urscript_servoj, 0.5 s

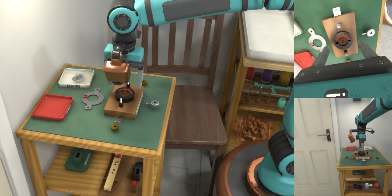R joints -1 2 101 0 77 -81, 674 12 927, 0 0 -100, -99 14 0, 85. Camera 592 865 1523, 1 -79 -61, -100 -4 3
servoj([-0.0187, 0.0363, 1.7614, 0.0003, 1.3444, -1.4076])
rq_move(58)

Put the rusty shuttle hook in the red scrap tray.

servoj([-0.0197, 0.0417, 1.8023, -0.0012, 1.2920, -1.4060])
rq_move(204)
